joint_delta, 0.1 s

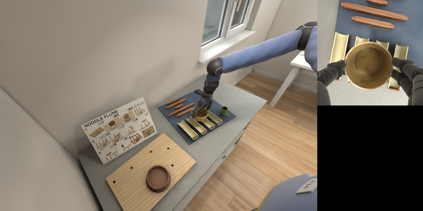R joints 100 57 -114 120 -71 -10 -119, 668 -349 934, 14 -1 -99, -2 -100 1, 103, tips 0 -67 176, 15 58 178, -15 58 178. Torso joints 761. Base. Camera 279 275 1678, 59 -41 -69, -62 -78 -7

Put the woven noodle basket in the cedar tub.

R499444508534494502549485t500518500i500486499m500485499 B500500500
